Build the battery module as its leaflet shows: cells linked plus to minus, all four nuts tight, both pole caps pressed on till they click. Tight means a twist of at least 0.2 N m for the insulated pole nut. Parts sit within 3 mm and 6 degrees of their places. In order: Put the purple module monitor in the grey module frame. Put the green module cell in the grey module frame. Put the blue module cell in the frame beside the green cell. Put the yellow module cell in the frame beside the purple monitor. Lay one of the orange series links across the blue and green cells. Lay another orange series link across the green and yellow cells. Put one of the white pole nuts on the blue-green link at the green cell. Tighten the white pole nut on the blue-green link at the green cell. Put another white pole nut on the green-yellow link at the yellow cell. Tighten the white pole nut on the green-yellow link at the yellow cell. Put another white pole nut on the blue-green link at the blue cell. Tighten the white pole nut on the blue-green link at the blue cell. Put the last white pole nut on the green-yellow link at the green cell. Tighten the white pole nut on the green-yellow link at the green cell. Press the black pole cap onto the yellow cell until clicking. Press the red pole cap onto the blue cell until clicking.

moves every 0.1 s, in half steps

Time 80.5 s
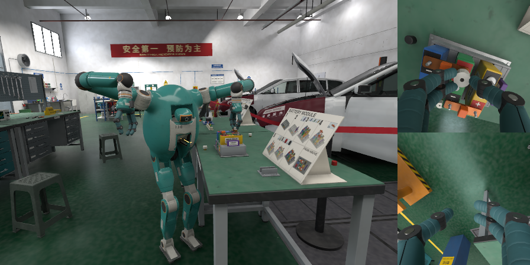C511 R418545484502595469542527586032t500475646i512524647m488524647e352486539 L557558579500600500525500403017t500517645i512482646m488484646e587495647

L500498500500616500500t500490496i500511496m500508497e501500502
L500500500498616501500t500491497m500507498
L502500499498618501500t500492497i500510497m500506498
L502500499498618501500i500509497
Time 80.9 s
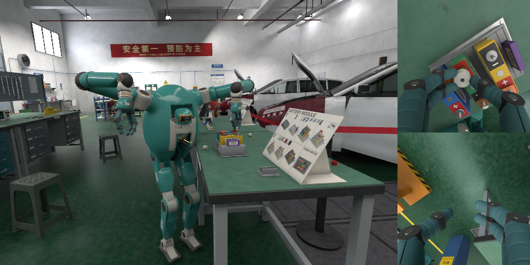C511 R418545484502595469542527586032t500475646i512524647m488524647e351486539 L557558580500600500441500419017t500517645i512482646m488484646e588497647

L502500499497616499500t500492497m500505498e500502500
L500500500497616499500t500493497i500508497
L500498500500616500500
L502500499500616500500m500505499
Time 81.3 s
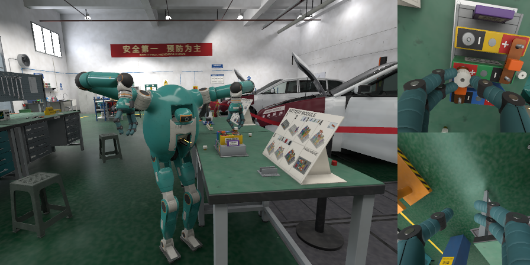C511 R418545484502595469542527586032t500475646i512524647m488524647e352486539 L557558580500600500400500494018t500518645i512482646m488484646e588498648

L502500499498618501500t500492497e501504502
L500498500498618501500
L500500500500616500500t500490496i500508497m500505498
L500500500500616500500
